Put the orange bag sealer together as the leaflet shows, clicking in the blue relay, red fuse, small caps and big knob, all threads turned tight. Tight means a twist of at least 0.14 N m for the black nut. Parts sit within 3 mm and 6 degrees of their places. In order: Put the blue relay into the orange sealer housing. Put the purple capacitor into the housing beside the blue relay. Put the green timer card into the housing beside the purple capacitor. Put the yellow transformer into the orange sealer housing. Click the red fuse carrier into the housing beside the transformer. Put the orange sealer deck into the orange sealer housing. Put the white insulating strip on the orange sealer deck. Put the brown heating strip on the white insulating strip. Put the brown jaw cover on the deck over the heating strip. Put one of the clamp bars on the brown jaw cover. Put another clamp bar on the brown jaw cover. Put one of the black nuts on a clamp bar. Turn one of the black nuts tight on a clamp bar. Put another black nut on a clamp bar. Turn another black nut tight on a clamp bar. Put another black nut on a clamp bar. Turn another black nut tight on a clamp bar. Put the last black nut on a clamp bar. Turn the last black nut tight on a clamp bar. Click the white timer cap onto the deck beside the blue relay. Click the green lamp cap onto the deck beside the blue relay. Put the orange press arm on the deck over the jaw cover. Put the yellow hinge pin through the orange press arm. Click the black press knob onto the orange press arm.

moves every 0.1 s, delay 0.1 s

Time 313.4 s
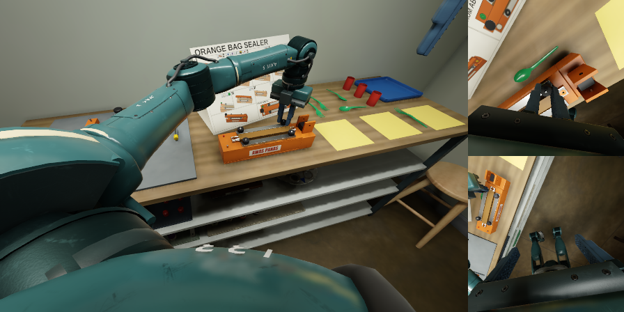C546 R569515298501600500583499444110e587473226 L544588376500600499575499434020e479539339 E534546

L500500501500554500500
L500500501500554499500
L500500501500554499500
L500500501500554499500
L500500501500554500500
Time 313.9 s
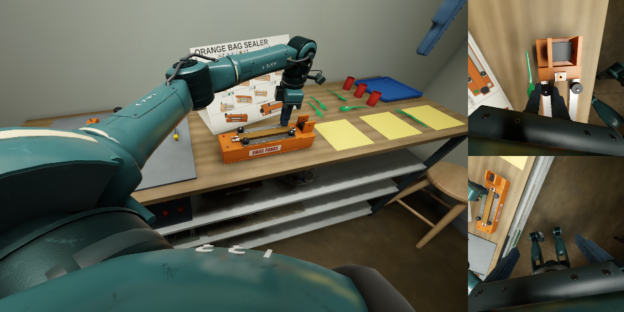C546 R569515298501600500583499444110e587473226 L544588376500600499487499401020e478539339 E534546

L500500501500554500500
L500500501501554500500
L500500501500554499500
L500500501500554499500
L500500501500554500500
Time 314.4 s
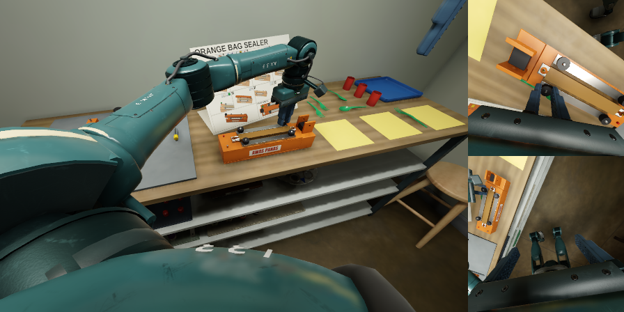C546 R569515298501600500583499444110e587473226 L544588376500600499410500456020e478538339 E534546

L500500501501555500500
L500500501500554499500
L500500501500552500500
L500500501500543500500
L500500501500532500500
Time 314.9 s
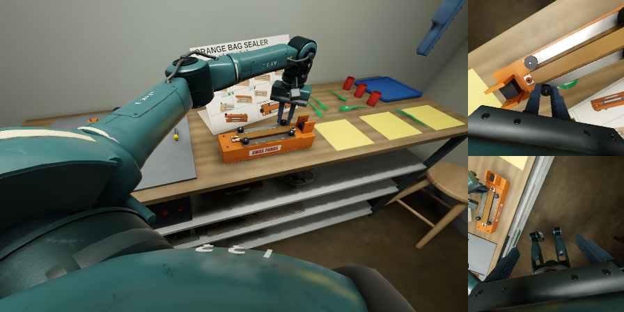C546 R569515298501600500583499444110e587473226 L544588376500600499412501548020e478538339 E534546

L500500501500517500500
hold
hold
L500500501501489500510
L500500501501476500509
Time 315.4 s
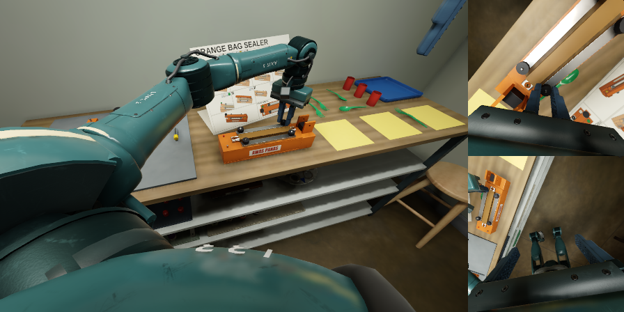C546 R569515298501600500583499444110e587473226 L544588376500600499424500565021e479537339 E534546

L500500500500462500500
L500500500500452500500
L500500499500447500500
L500500499500447500500
L500500500500446500500
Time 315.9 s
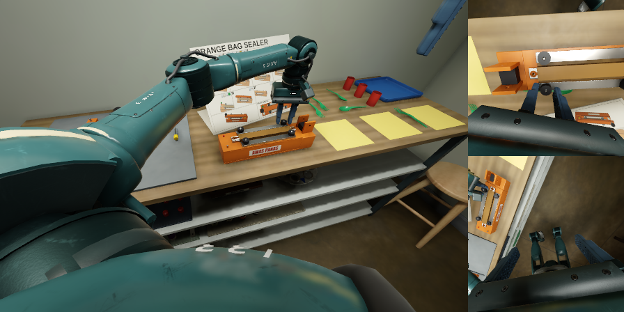C546 R569515298501600500583499444110e587473226 L544588376500600500400500492029e478538339 E534546

L500500500500446500500
L500500500500446500500
L500500500500446500500
L500500500500446500500
L501500500500446500500
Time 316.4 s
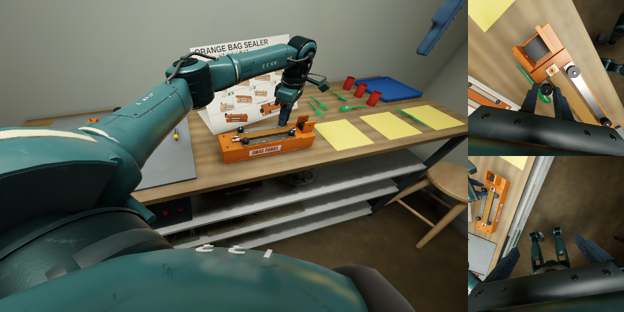C546 R569515298501600500583499444110e587473226 L543588376500600499451499413029e478538339 E534546

L500500500500446500500
L500500500500447500500
L500500500501446500500
L500500500500446501500
L500500500500446500500
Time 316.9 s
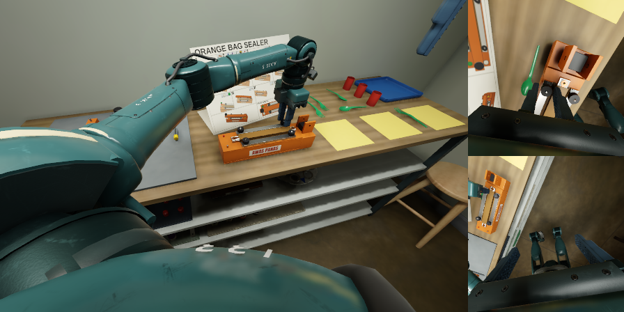C546 R569515298501600500583499444110e587473226 L544588376501600500545499411029e478539339 E534546

L500500500500446500500
L500500500500446500500
L500500500500446500500
L500500500500446501500
L500500500500446501500e503504499
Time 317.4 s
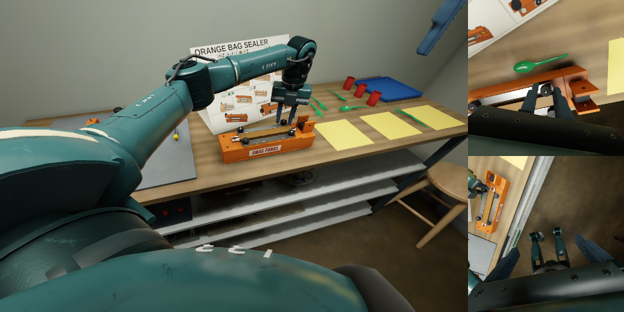C546 R569515298501600500583499444110e587473226 L544588376501600500599499488029e478539339 E534546

L500500500500446500500
L500501500500447500500
L499500501500446500500
L500500500500446500500
L500500500500446500500
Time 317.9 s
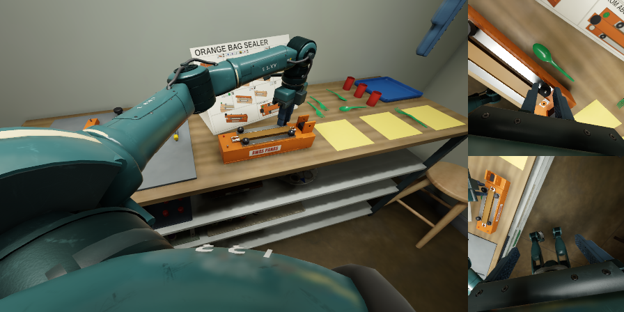C546 R568515298501600500583499444110e587473226 L544588376501600500565500576029e479541338 E534546

L500500500500448500500
L500500500500457500500
L500500500500471500487
L500500500500494500500
L500500499500516500500
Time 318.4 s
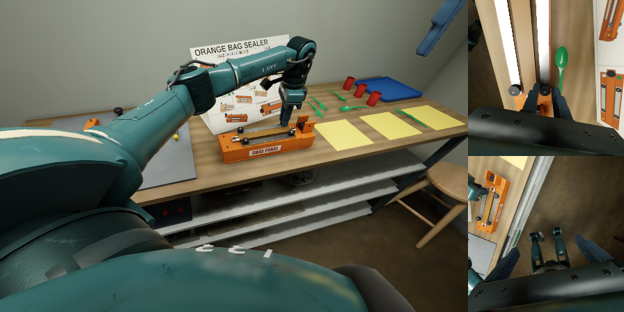C546 R569515298501600500583499444110e587473226 L544588376501600500499500600025e479542338 E534546

L500500501500536500500
L500500501500548500500
L500500501500553500500
L500500501500555500500
L500500501500554500500
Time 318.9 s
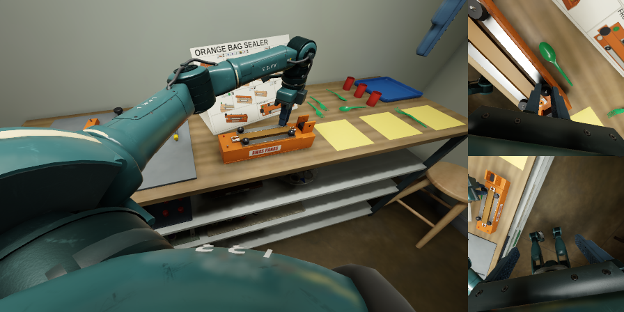C546 R569515298501600500583499444110e587473226 L544588376500600499566500575020e479541338 E534546

L500500501500554500500
L500500501500554499500
L500500501500554499500
L500500501500554499500
L500500501501554499500
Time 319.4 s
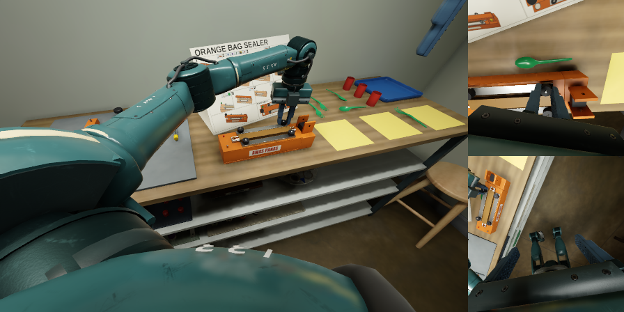C546 R568515298501600500583499444110e587473226 L544588376500600499599500487020e479540338 E534546

L500500501501554499500
L500500501500554500500
L500500501500554500500
L499500501500554500500
L499500501500554500500
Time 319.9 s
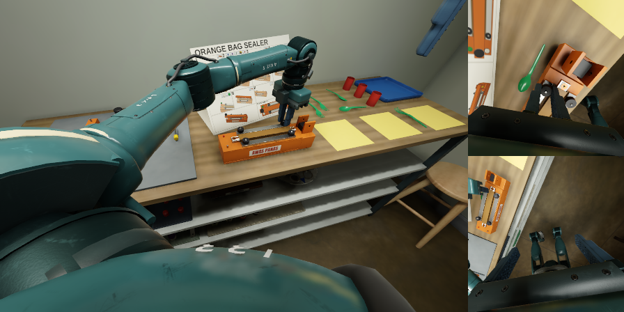C546 R569515298501600500583499444110e587473226 L544588376500600499544499410020e479539339 E534546

L499500501500554500500
L499500501500554500500
L499500501500554499500
L499500501500554499500
L499500501500554500500
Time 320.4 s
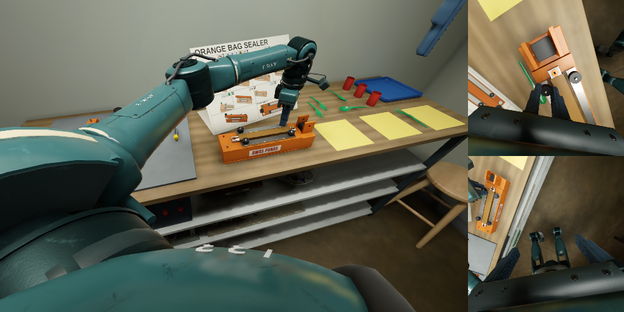C546 R568515298501600500583499444110e587473226 L544588376501600499450500414020e478539339 E534546

L499500501501554500500
L500500502501554500500
L500500502500553500500
L500500502500554500500
L500500502500554500500
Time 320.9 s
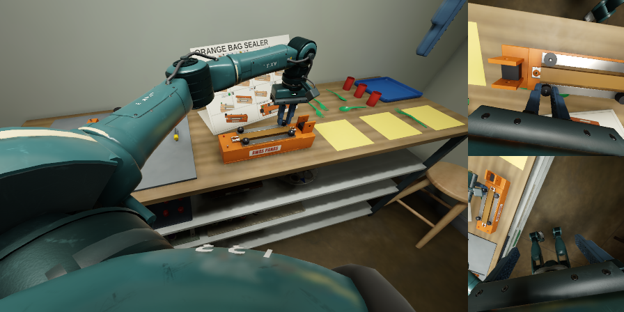C546 R569515298501600500583499444110e587473226 L544588376500600499400500494020e478538339 E534546

L500500502501552499500
L500500502501543499500
L500500502500531500500
L500500501500517500500
hold
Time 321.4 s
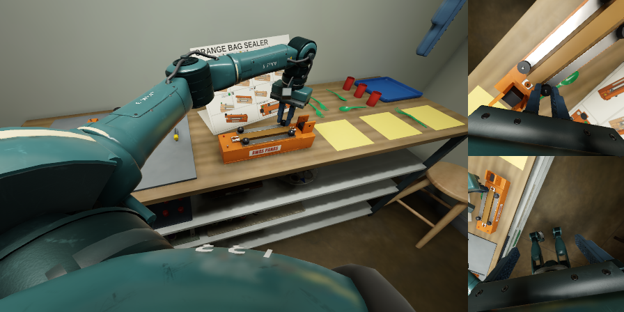C546 R569515298501600500583499444110e587473226 L544588376500600499423501564020e478538339 E534546

hold
hold
L500500502501489500510
L500500502501476500509
L500500501501461500500
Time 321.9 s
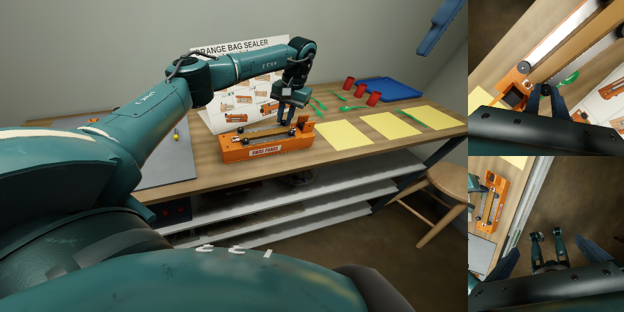C546 R569515298501600500583499444110e587473226 L544588376500600499419500558025e478538339 E534546

L500500499500452500500
L500500499500447500500
L500500500500446500500
L500500500500446500500
L500500500500447500500
